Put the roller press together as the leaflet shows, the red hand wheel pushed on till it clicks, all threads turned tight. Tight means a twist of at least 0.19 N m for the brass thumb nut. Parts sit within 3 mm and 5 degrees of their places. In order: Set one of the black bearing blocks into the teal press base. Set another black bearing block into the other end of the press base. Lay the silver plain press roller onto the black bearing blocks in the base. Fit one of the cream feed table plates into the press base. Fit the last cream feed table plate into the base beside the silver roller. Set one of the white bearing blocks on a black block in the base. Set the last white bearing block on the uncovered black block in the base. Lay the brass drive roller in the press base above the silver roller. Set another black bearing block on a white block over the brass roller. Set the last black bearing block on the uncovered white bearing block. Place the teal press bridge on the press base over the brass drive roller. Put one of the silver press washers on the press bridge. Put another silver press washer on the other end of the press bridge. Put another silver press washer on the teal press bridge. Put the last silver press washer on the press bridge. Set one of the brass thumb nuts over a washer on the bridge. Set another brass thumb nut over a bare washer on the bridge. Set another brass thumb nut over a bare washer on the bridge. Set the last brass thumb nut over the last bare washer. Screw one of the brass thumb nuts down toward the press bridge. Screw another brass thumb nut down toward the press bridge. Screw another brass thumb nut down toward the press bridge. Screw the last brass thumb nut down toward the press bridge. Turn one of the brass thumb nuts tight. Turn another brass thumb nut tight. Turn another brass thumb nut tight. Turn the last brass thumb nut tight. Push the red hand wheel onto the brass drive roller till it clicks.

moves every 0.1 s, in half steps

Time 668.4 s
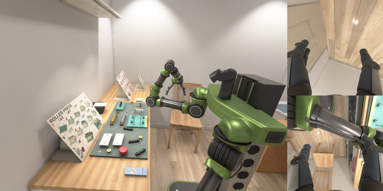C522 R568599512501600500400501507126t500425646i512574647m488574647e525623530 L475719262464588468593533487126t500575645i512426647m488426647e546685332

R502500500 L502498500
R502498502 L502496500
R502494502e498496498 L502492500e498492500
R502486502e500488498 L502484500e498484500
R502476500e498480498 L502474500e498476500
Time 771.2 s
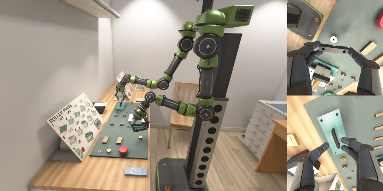C522 R447641571500600500596500472030t500476645i512523646m488523647e549591556 L497641451500600499409500458064t500540645i512456647m488461647e597598437

L494446640502528500500
L494446640502526500500i500511499
L494450640502526500500t500493499i500509499m500501500
L494454642502528498500t500495500i500508500m500499501
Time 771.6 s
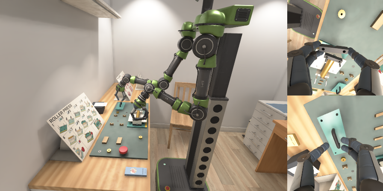C522 R447641571500600500596500472030t500476645i512523646m488523647e549591556 L496633473500600499404499471063t500539645i512456647m488463646e588599438

L492464642502528498500t500497500i500507500m500498501
L492474646502530498500
L494484646502528500500m500499500
L494492646502528500500t500495500i500509500m500500499
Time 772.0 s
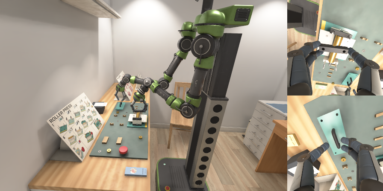C522 R447641571500600500596500472030t500476645i512523646m488523647e549591556 L494629496500600499401500487064t500540645i512455647m488462647e577599445

L494496646502528500500t500494499i500510499m500501499
L494498640502528500500
L495498618502524500500i500509499
L497498588502518500500t500495500i500508500m500499501
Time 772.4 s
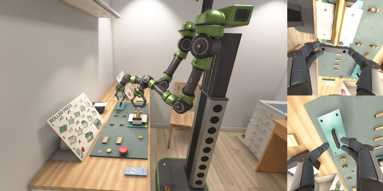C522 R447641571500600500596500472030t500476645i512523646m488523647e549591556 L493629517500600499400500501063t500540645i512456647m488463646e568597455

L500498552t500496500
L501498526i500507500
hold
Lt500495500i500508500
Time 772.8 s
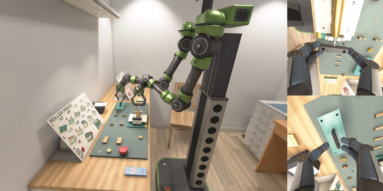C522 R447641571500600500596500472030t500476645i512523646m488523647e549591556 L493629522500600500400500504064t500540645i512456647m488462647e566596459

hold
hold
hold
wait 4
L502500496
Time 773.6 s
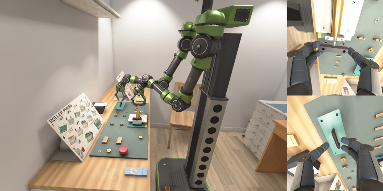C522 R447641571500600500596500472030t500476645i512523646m488523647e549591556 L493629522500600500400500504064t500540646i512455647m488462647e566596459

L500502492502498498500
L500506490
L498508488502496498500
L500508488500496498500
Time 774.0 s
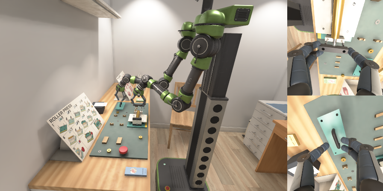C522 R447641571500600500596500472030t500476645i512523646m488523647e549591556 L492630521501600501400501503064t500540646i512455647m488462647e566596458

L500508490
L502510494
L502512496
L502514498
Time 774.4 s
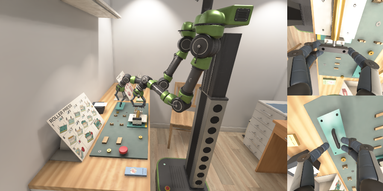C522 R447641571500600500596500472030t500476645i512523646m488523647e549591556 L492632520502600501400502502064t500540646i512455647m488462647e566596458

L502514498
L502514498
L502514498
L502514498
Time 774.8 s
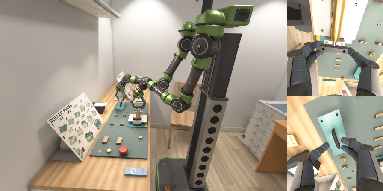C522 R447641571500600500596500472030t500476645i512523646m488523647e549591556 L492634520502600500400502502064t500540646i512455647m488462647e566596457

L502516498
L502516498
L502516498
L502514498
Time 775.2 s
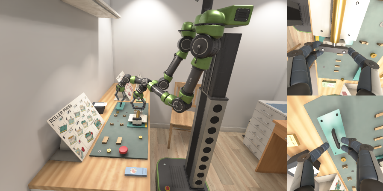C522 R447641571500600500596500472030t500476645i512523646m488523647e549591556 L492637520502600500400502502064t500540646i512455647m488462647e567597457

L502512500
L502510500
L502512500
L502514498
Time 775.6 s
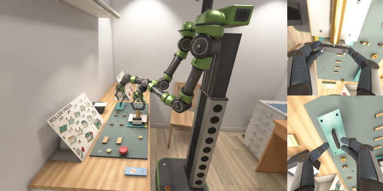C522 R447641571500600500596500472030t500476645i512523646m488523647e549591556 L492639520502600500400502502064t500540646i512455647m488462647e567597457

L502514498
L502514498
L502514498
hold
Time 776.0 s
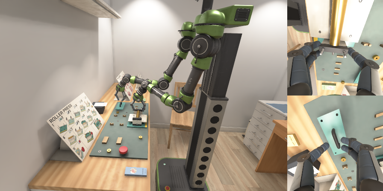C522 R447641571500600500596500472030t500476645i512523646m488523647e549591556 L492641520502600500400502502064t500540646i512455647m488462647e567597456

L502506498
hold
hold
hold
R504510494 Lt500497500i500507500
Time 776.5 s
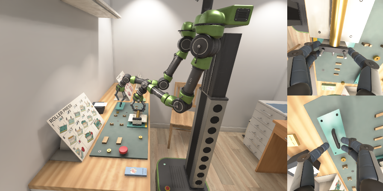C522 R447641571500600500596500472030t500476645i512523646m488523647e549591556 L492642520502600500400502502064t500540646i512455647m488462647e567597456

R506522492502500500500 L502496500t500499500i500503500
R506530490 Lt500501500i500499500
R506532492 L502492498t500502500i500498500m500498500
R504530494 L502474498t500503500i500497500m500496500
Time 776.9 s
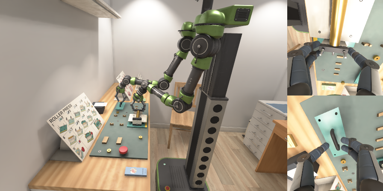C522 R447645570500600500596500472030t500476645i512523646m488523647e550592555 L492642520502600500400502502066t500541646i512454647m488462647e567597456

R504526496 L500452494t500504500i500496500m500495500
R502516498 L491430476500494500500t500507500i500494500m500490500
R502508498t500503500i500496500m500496500 L477424453500488500500i500497500m500490500
R502504498t500504500m500495500 L460440419500480500500i500501500m500494500
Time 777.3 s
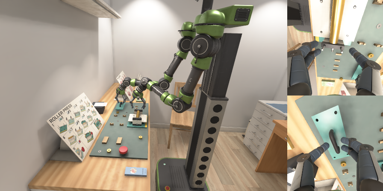C522 R447649570500600500596500472029t500476645i512522646m488522647e550592555 L491633517502600501400502499079t500547646i512449647m488453647e566597456

Ri500496500m500495500 L445462392500474500500t500502500m500499500
Rt500504500i500496500m500495500 L436484374500470500500
Rt500504500i500496500m500495500 L432494366498468500500
Rt500504500i500496500m500495500 L430500364498468500500
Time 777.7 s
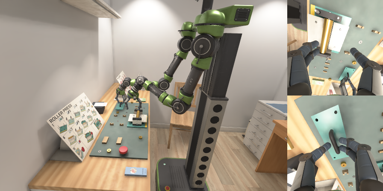C522 R447649570500600500596500472019t500481645i512517646m488516647e550592555 L481629500502600501401502485080t500549646i512451647m488452647e565597453

Rt500504500i500496500m500495500 L430504364498468502500
Rt500504500i500496500m500500499 L430512366498468502500
Rt500504500i500496500 L430522366498468502500
Rt500499500i500495500 L430532368498468502500
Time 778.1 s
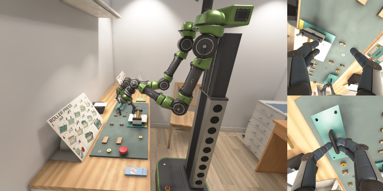C522 R447649570500600500596500472013t500485645i512513646m488515647e550592555 L471630482502600501405502470080t500549646i512451647m488452647e562597450

Ri500495500 L432540368498468502500
Ri500495500m500501500 L432544368498468502500
R502496498t500504499i500497499m500498500 L432544370498468502500
R506484494500498504500t500513495i500492496m500492497 L432544370498468502500
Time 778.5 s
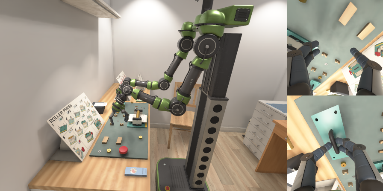C522 R447649569500600500596500472012t500484645i512509647m488516646e550592555 L459637459501600501412502452080t500549646i512451647m488452647e557596447

R512468484m500491497 L434544370498468502500
R529454457500496502500t500512495i500491496m500492497 L434544370498468502500
R546450429500494498500t500505498i500495498 L434544370498468502500
R559448406500492498500t500503499i500497499 L434546370498468502500
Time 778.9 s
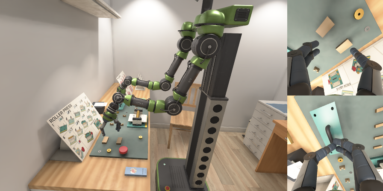C522 R450644564499600500596501474000t500495641i512503644m488508643e554594554 L448644439501600501422501437080t500549646i512451647m488452647e548593443

R565450398500490498500t500492504i500505503m500506503 L436544376500470502500
R550462421t500496504i500501502m500502503 L453532409500478502500
Rt500497504i500500502m500501503
Rt500501501
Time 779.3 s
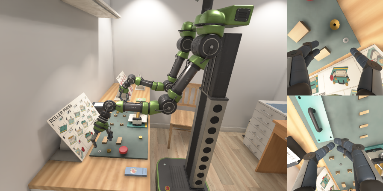C522 R458637551499600501597501478001t500490645i512505646m488510646e561596550 L440650423501600501431501428080t500549646i512451647m488452647e538589439

Rt500504500m500496500
Rt500504500m500495500
Rm500495500
R498500496500498500500t500499500i500501500m500499500 L502496494t500501500m500499500
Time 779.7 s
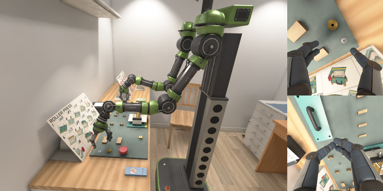C522 R459637551500600500597501478000t500494646i512505647m488506647e561596550 L439650422500600501431501427080t500549646i512451647m488452647e538588439

R485504482500494500500t500494500i500506500m500506500 L499492478
R469508463500488500500t500487500i500514500m500513500 L497484456500498500500
R446516440500482500500t500484500i500517500m500516500 L494474428
R436520426500476500500m500513500 L491468404500496500500
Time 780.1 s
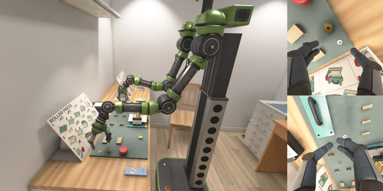C522 R454638546500600500598500483015t500483646i512515646m488515646e557595549 L439648417500600501432501427081t500549646i512451647m488451647e537588437

R438518430500478500500i500508500 L489462386500494500500
R452512443500482500500 L486460378
R471506465 L488464374498494500500
L488470378
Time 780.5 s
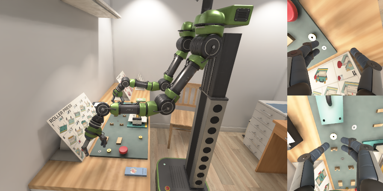C522 R446641537500600501600500493030t500476645i512523646m488523646e549591546 L436643399500600501434501425081t500549646i512451647m488451647e532585430

L493480396498496502500
L494488420
L497494452
L499496476498498500500
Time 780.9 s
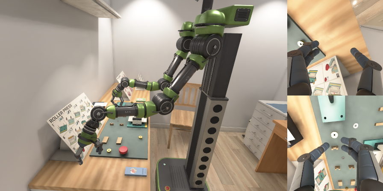C522 R445641536500600501600500494030t500476645i512523646m488523646e548591546 L435641384500600501435500424081t500549646i512451647m488451647e529581424

hold
hold
hold
hold
hold
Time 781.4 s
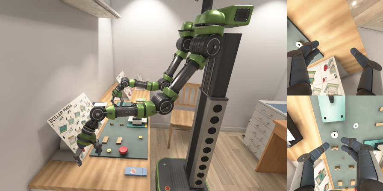C522 R445641536500600501600500494030t500476645i512523646m488523646e548591546 L434641383500600500436500424081t500549646i512451647m488451647e528581424

hold
R504500504 L502498504
hold
hold
R502498502
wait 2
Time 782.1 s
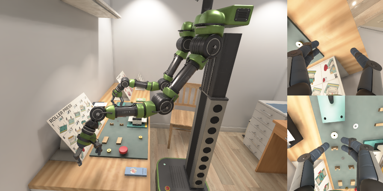C522 R445641536500600501600500494030t500476645i512523646m488523646e549591546 L434641384500600500436500424081t500549646i512451647m488451647e528581424

B500498500
B500489500
B499473500
L504494508 B499458500
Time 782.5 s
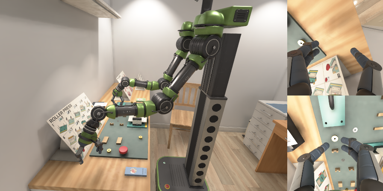C522 R445641542500600501600500494030t500476645i512523646m488523646e549591551 L435642389500600501436501423081t500549646i512451647m488451647e529581429

B499448500
B498445499
B498449499
B499460500
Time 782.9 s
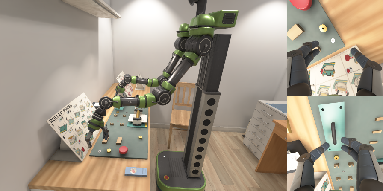C522 R448641568500600500600500493030t500476645i512523646m488523646e551591574 L437640415500600499435499424081t500549646i512451647m488451647e531581451

B500475501
hold
hold
hold
